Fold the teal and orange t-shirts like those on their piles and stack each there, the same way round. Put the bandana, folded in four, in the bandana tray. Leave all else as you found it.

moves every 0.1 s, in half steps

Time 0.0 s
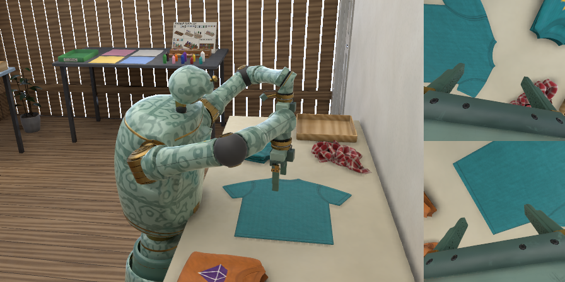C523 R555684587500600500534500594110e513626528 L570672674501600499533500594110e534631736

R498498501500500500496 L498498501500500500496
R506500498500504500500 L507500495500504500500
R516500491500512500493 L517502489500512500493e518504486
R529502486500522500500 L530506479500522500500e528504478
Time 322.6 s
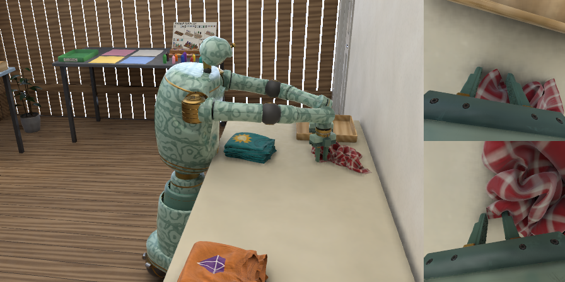C523 R620728714500600500594500533027e556657683 L626727749499600492599499484047e574667804

R498504501 L499504498
R499504498502500499497 L497504499
R500504500502498499509 L498504501
R498504501 L498506501
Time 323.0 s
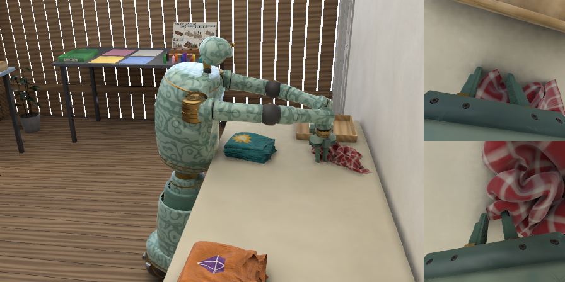C523 R620729714500600501594500534026e556657683 L626727749499600492599499485047e574667803

R498506501
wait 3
R498504501
hold
hold
R498504501499500503497 L498504501500500500494
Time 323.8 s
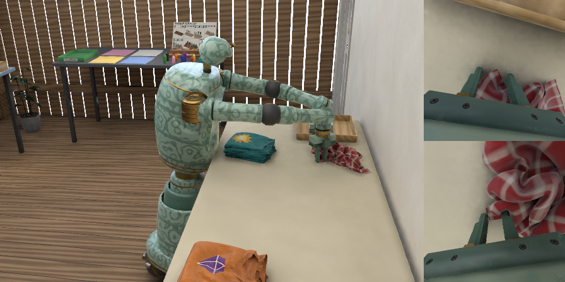C523 R620729714501600501594499534026e556657683 L626727749500600492599499485046e574667803

hold
hold
R498504501500500500500
R498504501500500500497 L500504500500500500494
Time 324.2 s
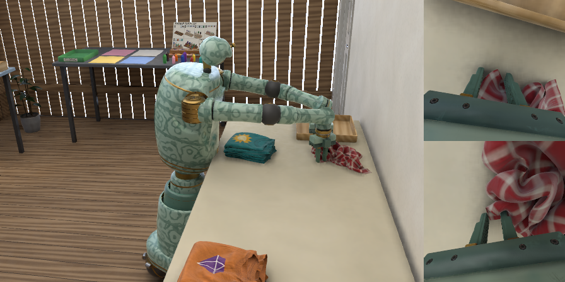C523 R620729714500600500594500534023e556657683 L626727749500600492599499485040e574667803

R498504501500500500496
hold
R500504500501500502500 L500506500
L500506500500500500494
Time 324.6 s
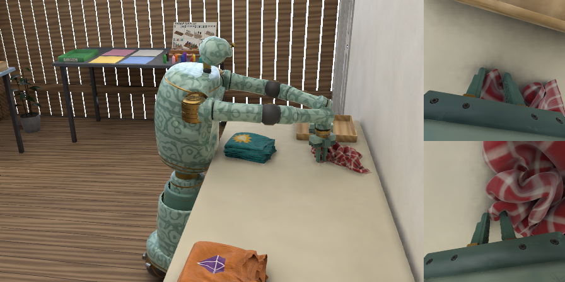C523 R620729714500600501594499534020e556657683 L626727749500600492599499485035e574667803

L500504500
hold
hold
R497504499500500500497 L500506500500500500494
hold
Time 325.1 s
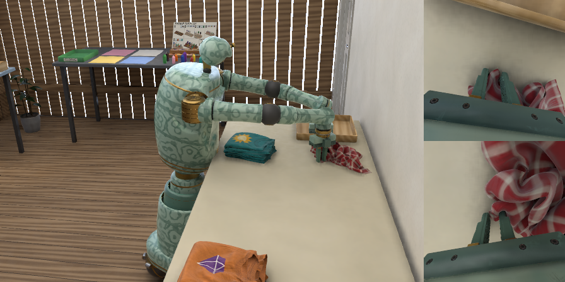C523 R620729714501600501594499534017e556657683 L626727749500600492599499485024e574667803

L500504500
R500504500
R500504500499500503497 L500504500498500501494
R498504501499500503496
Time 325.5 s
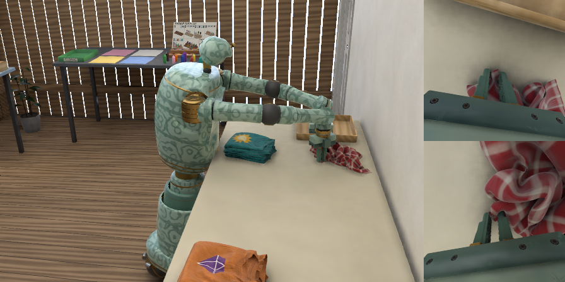C523 R620729714500600501594500534014e556658684 L626727749499600492599499485018e574667803

R497504499
R497504499500500500503 L500506500
L500506500500500500495
R500504500500500500497
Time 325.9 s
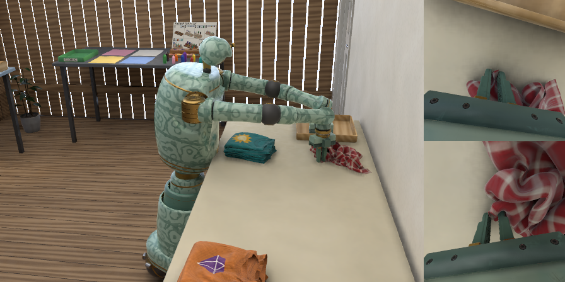C523 R620729714500600500594500534016e556657683 L626727749499600491599499485013e574668803

L500504500
hold
R499506498501500502494 L500504500500500500493
R500504500500500500494 L500504500500500500493
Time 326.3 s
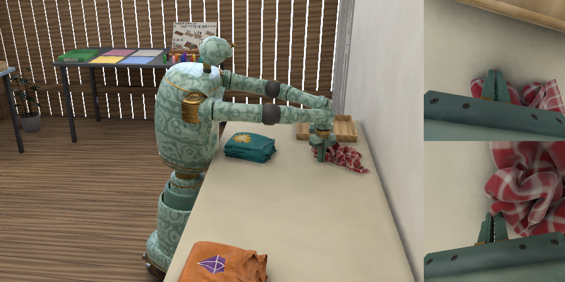C523 R620729714500600501594500534004e556658683 L626727749500600491599499485003e574668803

R498504501500500500495 L500504500500500500495
hold
hold
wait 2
R500506500 L498506501
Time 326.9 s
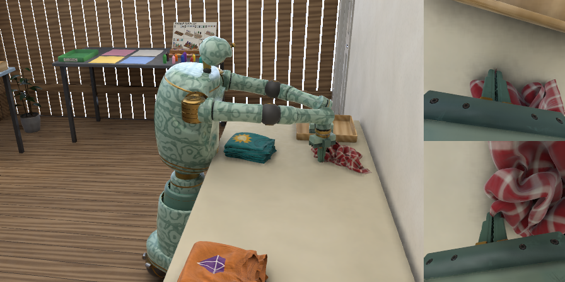C523 R620729714501600501594499534002e556657683 L626727749500600491599499485002e574668803

hold
hold
R497502499 L498502501501500502500
R497496499 L498496501
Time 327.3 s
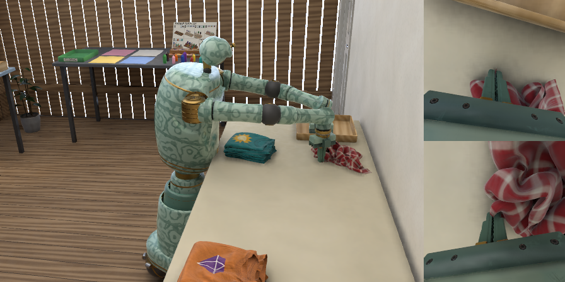C523 R620729714500600501594499534002e556657683 L626727749499600492599499485002e574667803

R497488497 L497488503
R494478496498502501500 L498478505
R493472492498506501500 L497474508
R491470488500510500500 L496472510
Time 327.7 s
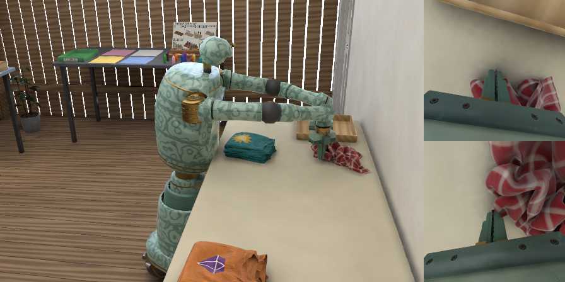C523 R619724713500600500595500531002e556654681 L626723750499600492599499485002e574666805

R486470486501514502500 L493470514
R485470484499516503500 L490470517
R486474486498514501500 L491474516
R489480489498510501500 L494482511
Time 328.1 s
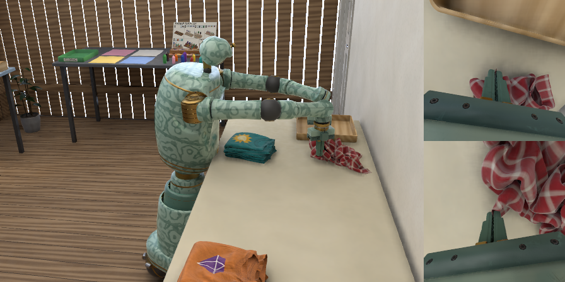C523 R616719710500600499598500521002e555650675 L624717753499600491599499485002e575663811

L496490506
R497496499500502500500
R498500501
hold
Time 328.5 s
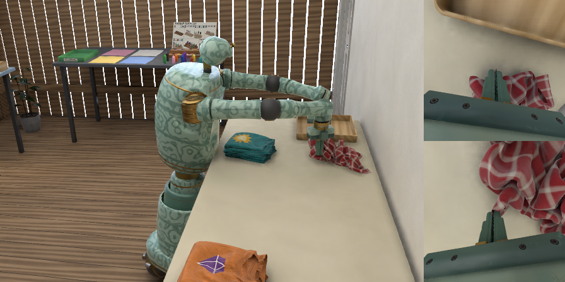C523 R616718710500600499598500519002e555649674 L624717754499600492599500485002e575662812

hold
hold
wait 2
R497488497504504500500 L497490503
R495476493506506500500 L497478508496500501500
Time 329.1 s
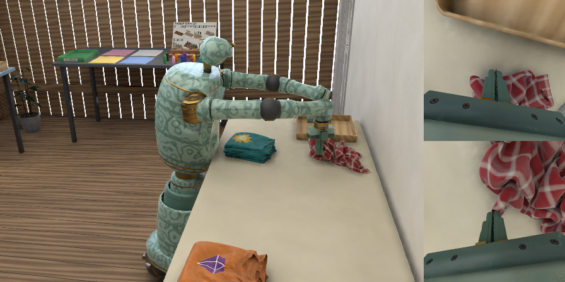C523 R616716709500600501598500518002e555648673 L624715754499600491599500485002e575662812

R493464488511510500500 L496464512494500500500
R492456486513512499500 L495456515494500500500
R491452482513512499500 L493452516494500502500
R491450482513512499500 L493450516494500502500
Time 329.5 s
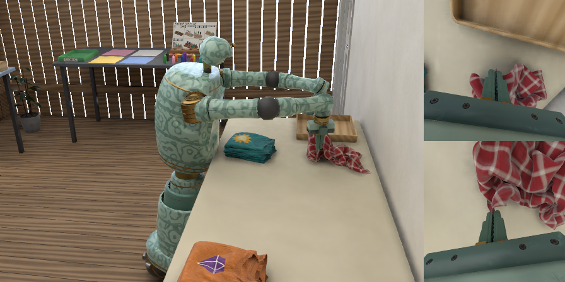C523 R614707706501600510600498509002e552644665 L623706757498599487599500485002e575659818

R491446482514514499500 L493448516494500502500
R489446483514514499500 L491446514493500503500
R487444484514512499500 L491444514489500500500
R486442482514510499500 L489442515486502497500
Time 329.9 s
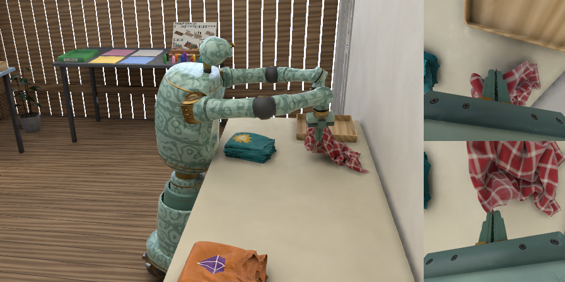C523 R612695702504598520600496499002e548640656 L621694761499598480599498485002e574654824

R484438481514510497500 L489438515486502497500
R482436481513510495500 L489434515486500497500
R482434481513512495500 L488434513486500497500
R480434482514512497500 L488434513484502498500
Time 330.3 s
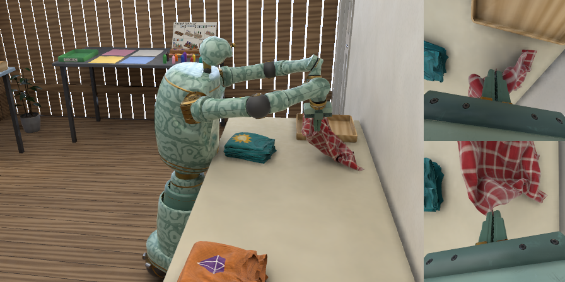C523 R609681698510595529599493490002e541636647 L619680764501595469599494485002e572649832

R481434484514510497500 L488434513484502498500
R481434486516508496500 L487432512486500497500
R481432486513504495500 L486434512487500499500
R482434488513502495500 L485434510487502499500
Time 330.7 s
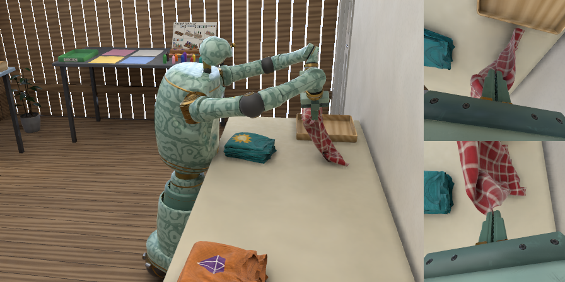C523 R605667694514591538598491485002e535632641 L616666766503591459598491485002e570645838

R483434490513500495500 L487434510487502499500
R483434490513498495500 L487432510485502500500
R481432490513498495500 L484434509485502500500
R482432492513498495500 L484432509487502499500
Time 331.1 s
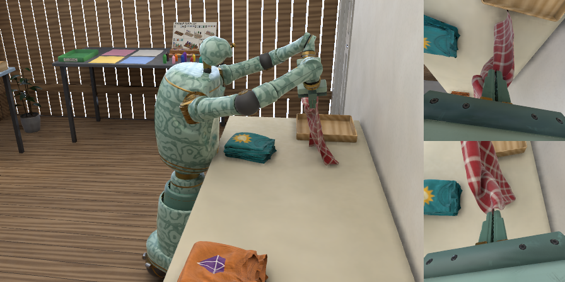C523 R602653692517586548598488485002e530629637 L613652768503586450598488485002e568640841

R482432492513498495500 L484432509487502499500
R482434492511498496500 L486434508487502499500
R483448496509498496500 L487448505489500500500
R488464498507500497500 L491464504494500500500
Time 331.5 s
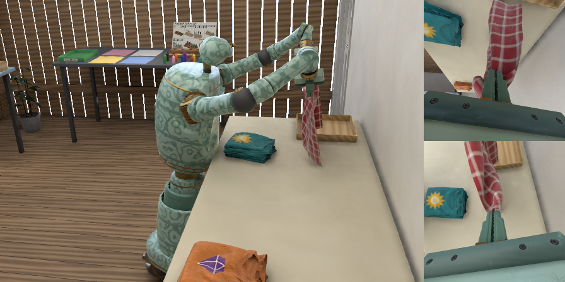C523 R598640691519582554598487485002e527626636 L610639770503582443598486485002e566636843

R496482500 L496480501
hold
R498498501
R498498501
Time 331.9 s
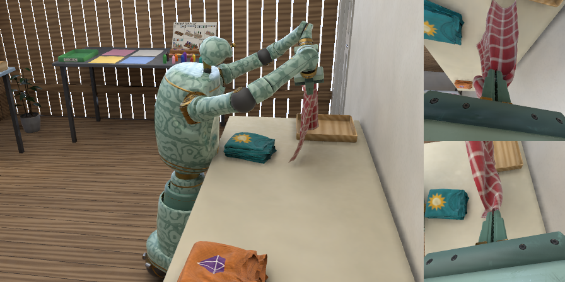C523 R598639691520581555598486485002e527626636 L610638770502581442598486485002e565635843

hold
hold
L498500501
hold
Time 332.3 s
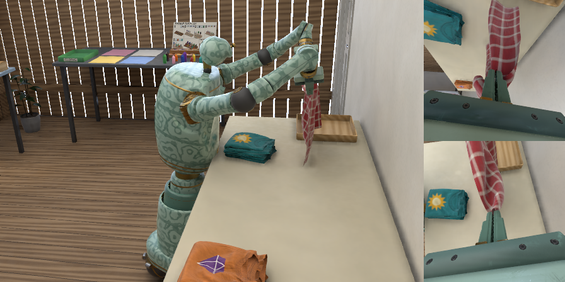C523 R598639691520581555598486485002e527626636 L610638770502582442598486485002e565635843

L497498503497500499500
hold
L498498501500500500500
hold
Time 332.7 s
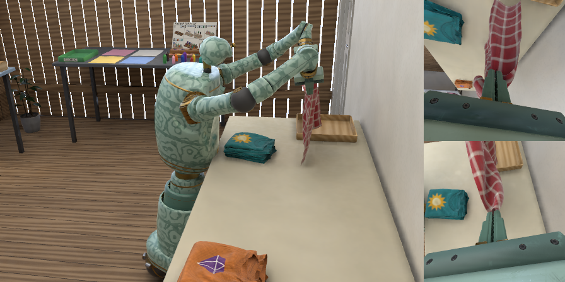C523 R598639691520581555598486485002e527626636 L610638770503581442598486485002e565635844

hold
hold
hold
hold
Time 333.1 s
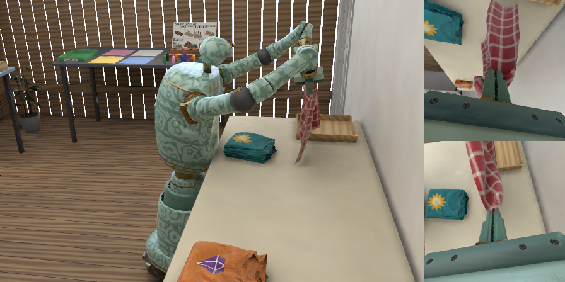C523 R598639691520581555598486485002e527626636 L610638770503581442598486485002e565635843

hold
hold
hold
hold
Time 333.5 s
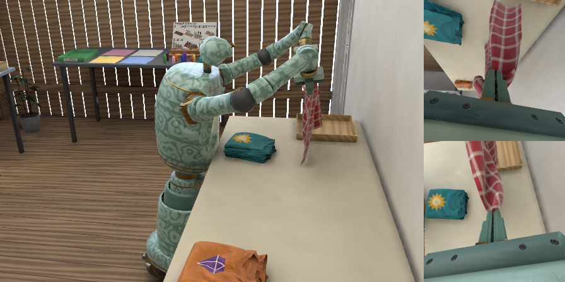C523 R598639691520581555598486485002e527626636 L610638770503581442598486485002e565635843

hold
hold
hold
hold
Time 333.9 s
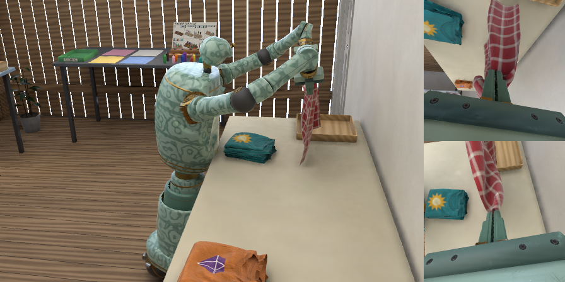C523 R598639691520581555598486485002e527626636 L610638770503581442598486485002e565635843

hold
hold
hold
hold
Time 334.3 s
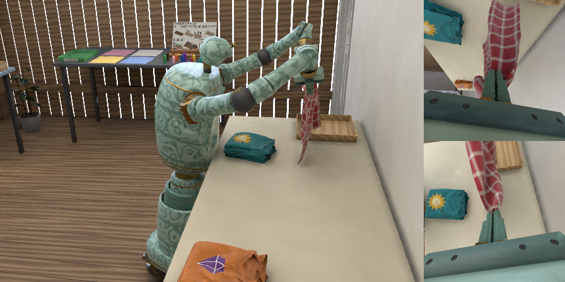C523 R598639691520581555598486485002e527626636 L610638770503581442598486485002e565635843

hold
hold
hold
hold
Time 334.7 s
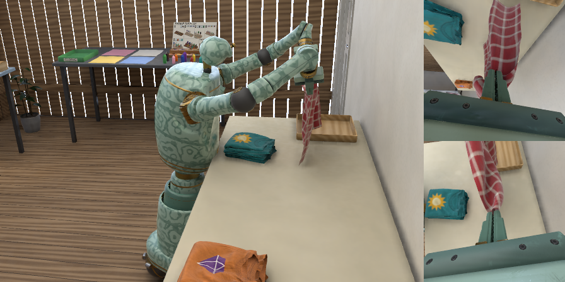C523 R598639691520581555598486485002e527626636 L610638770503581442598486485002e565635843

hold
hold
hold
hold
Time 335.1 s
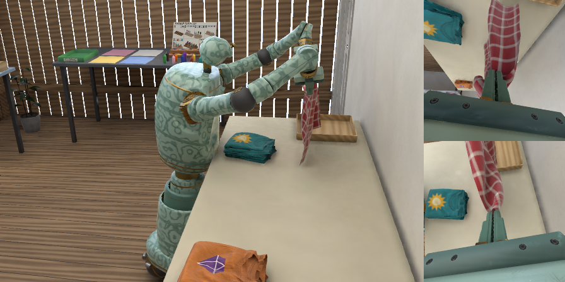C523 R598639691520581555598486485002e527626636 L610638770503581442598486485002e565635843

hold
hold
hold
hold
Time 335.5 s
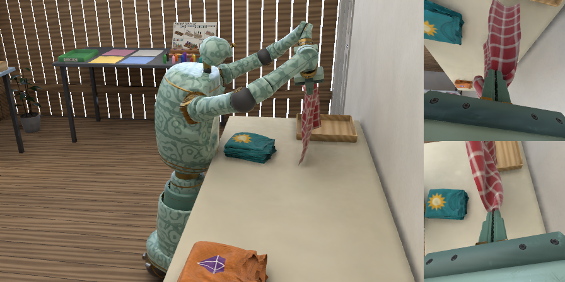C523 R598639691520581555598486485002e527626636 L610638770503581442598486485002e565635843

hold
hold
R502496499495502498500 L503498501507498495500
R503494497488504496500 L505494502514496492500
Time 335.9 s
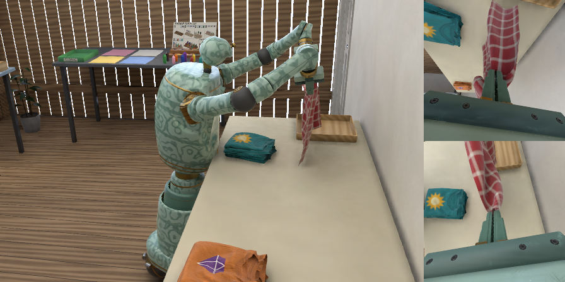C523 R599639691521582553598485484002e527625636 L610638770505583445598485485002e565634843

R505492496481506497500 L505490502522494489500
R507492497476506494500 L507490501527492487500
R507490497474508493500 L509490501531490486500
R507490495474508493500 L509490501531490486500
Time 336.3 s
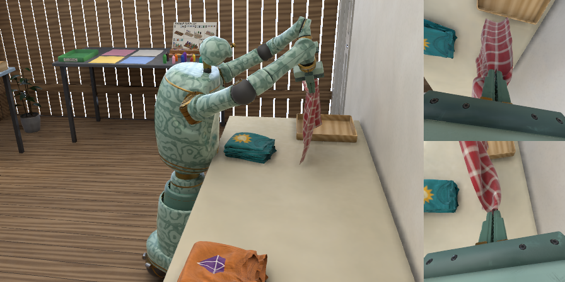C523 R600637690527589537596478483002e527620640 L612636770515592463597479488002e565627838

R507490495474508495500 L509488501531490486500
R507490495474508495500 L509488501528490484500
R509490496474508493500 L512490502530490484500
R509490496474506493500 L510490503531492486500
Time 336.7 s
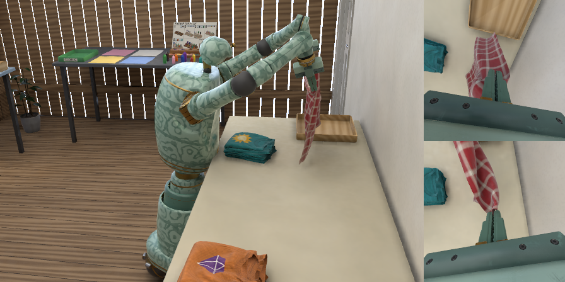C523 R602635689532593518594471482002e528613645 L615634771527595486595471489002e564619831

R509490494474506495500 L509488501529492486500
R509490494474508495500 L509488501529490486500
R507488497474508493500 L509490501531490486500
R507490495475508493500 L510490503530492484500
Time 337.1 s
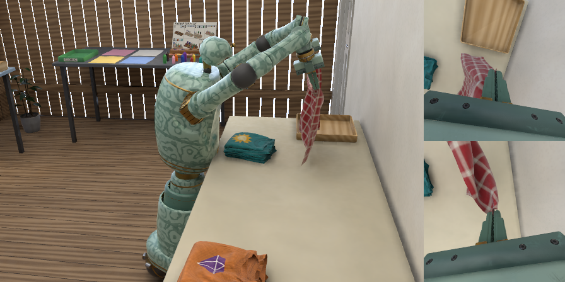C523 R604633688536593498592464484002e528608651 L617632771537593510593465488002e563613823

R507490495475508493500 L510490503530492484500
R507490497476506494500 L509490501529490486500
R506492498479506496500 L506492500523492488500
R503494497486504497500 L504492500516496491500
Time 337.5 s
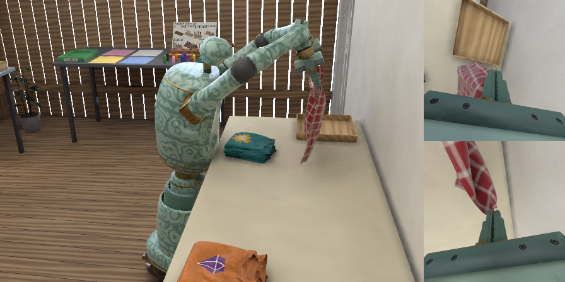C523 R606632687539590481590458486002e528603657 L619630771544585529590458486002e561609815

R502496499493502499500
L498498501502500499500
hold
hold
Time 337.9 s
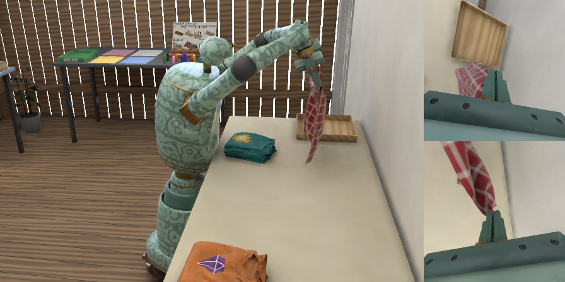C523 R606631687539590480590458486002e528603658 L619630771544584531590458486002e561609814

hold
hold
hold
hold
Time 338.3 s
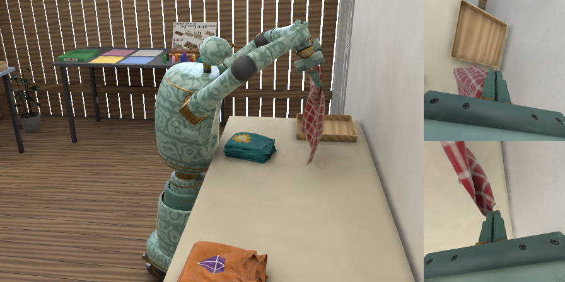C523 R606631687539590480590458486002e528603658 L619630771544584531590458486002e561609814

R496498501
hold
R498498501
hold
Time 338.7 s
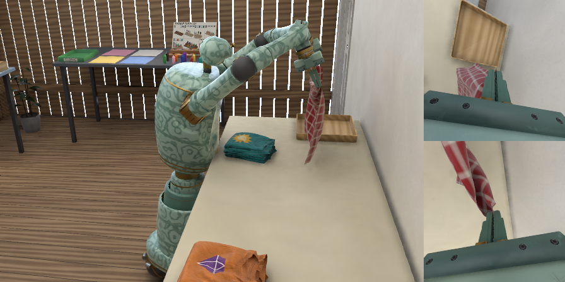C523 R606631687539590480590458486002e528603658 L619630771544584531590458486002e561609814

hold
hold
B500495500
B500487500
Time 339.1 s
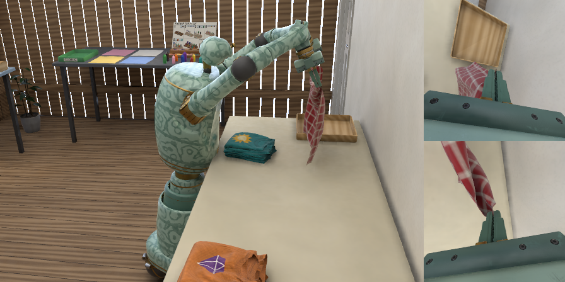C523 R606631686539590479590458486002e528603657 L619630771544584531590458486002e561609813

R499500496 B500480500
B500473500
B500466500
B500460500
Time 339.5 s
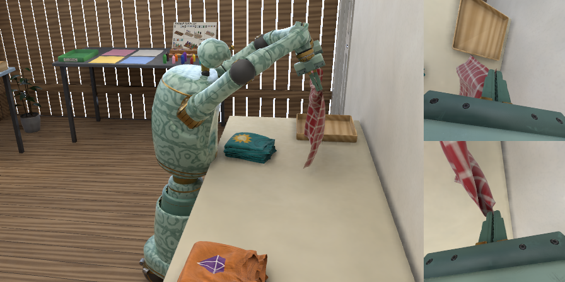C523 R604631673539590480590458486002e526603646 L617630758544584531590458486002e559609802

B499455500
B499450500
B500445500
B500441500
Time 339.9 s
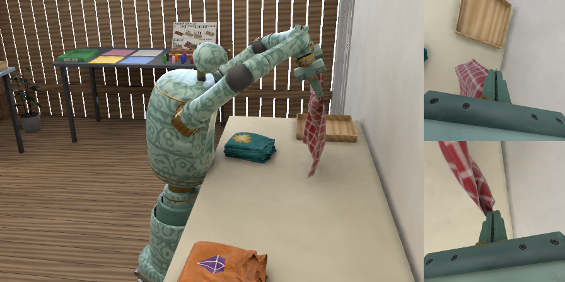C523 R600631651539590480590458486002e523603625 L613630735544584531590458486002e556609780

B500439500
B500437500
B499436500
B499436500
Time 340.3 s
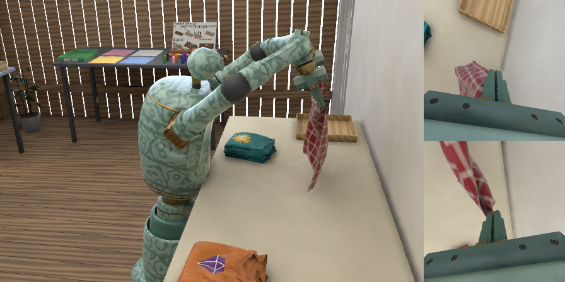C523 R596631624539590480590458486002e519603598 L609630708544584531590458486002e551609754

B500437500
B500439500
B500442500
B500445501
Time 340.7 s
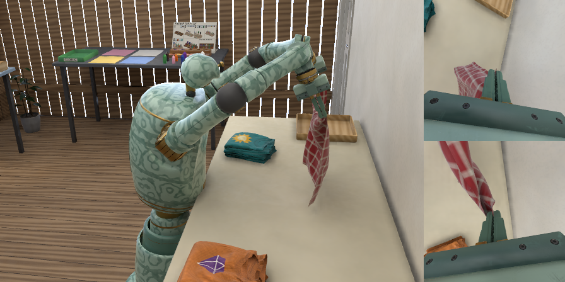C523 R592631598539590480590458486002e515603572 L605630682544584531590458486002e547609727

B500449500
B499454500
B499460500
B500467500
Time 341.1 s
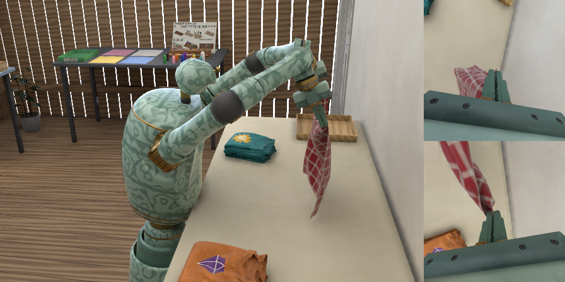C523 R589631579539590480590458486002e511603552 L602630663544584531590458486002e544609708

B500473500
B500480500
B500487500
hold
